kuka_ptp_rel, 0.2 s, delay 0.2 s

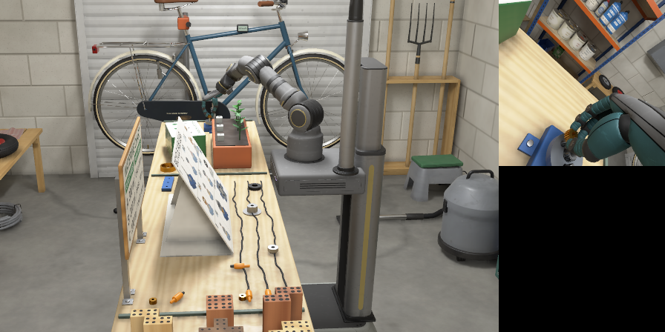R joints 40 53 -41 66 74 61 -85, 405 -469 76, 2 -3 -100, 98 -20 3, 7, tips 13 29 104, 20 50 105, 5 45 105. Torso joints 522. Base. Camera 405 2078 766, -6 -94 -34, -100 7 0

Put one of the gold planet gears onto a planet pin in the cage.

PTP_REL {A1 0.30, A2 0.29, A3 0.24, A4 -0.33, A5 0.03, A6 0.26, A7 -0.37}
GRIP(0.0)
